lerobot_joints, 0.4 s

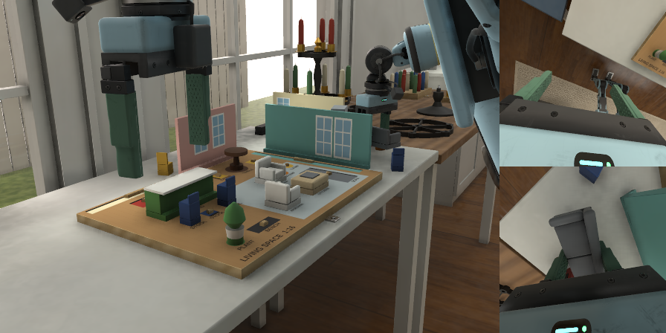R joints 120 96 -110 104 -95 74 -138, 354 -569 55, 0 -1 -100, 53 85 0, 54. L joints 8 113 29 122 113 -86 40, 385 376 269, 0 1 -100, 0 -100 -1, 110. Torso joints 409. Base. Camera 119 770 393, 40 -87 -30, -91 -41 -3
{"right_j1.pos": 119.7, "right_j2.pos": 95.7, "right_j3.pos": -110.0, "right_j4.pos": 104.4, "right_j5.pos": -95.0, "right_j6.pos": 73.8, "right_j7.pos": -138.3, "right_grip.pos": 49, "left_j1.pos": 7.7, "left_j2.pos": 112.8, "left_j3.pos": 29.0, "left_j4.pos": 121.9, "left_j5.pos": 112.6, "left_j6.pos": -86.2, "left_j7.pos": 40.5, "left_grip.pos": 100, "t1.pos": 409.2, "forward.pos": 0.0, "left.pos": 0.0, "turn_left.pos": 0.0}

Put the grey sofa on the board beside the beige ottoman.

{"right_j1.pos": 130.0, "right_j2.pos": 97.3, "right_j3.pos": -102.4, "right_j4.pos": 109.5, "right_j5.pos": -91.4, "right_j6.pos": 91.4, "right_j7.pos": -122.2, "right_grip.pos": 40, "left_j1.pos": 7.8, "left_j2.pos": 112.7, "left_j3.pos": 29.1, "left_j4.pos": 121.9, "left_j5.pos": 112.6, "left_j6.pos": -86.2, "left_j7.pos": 40.4, "left_grip.pos": 100, "t1.pos": 409.0, "forward.pos": 0.0, "left.pos": -0.1, "turn_left.pos": 0.0}
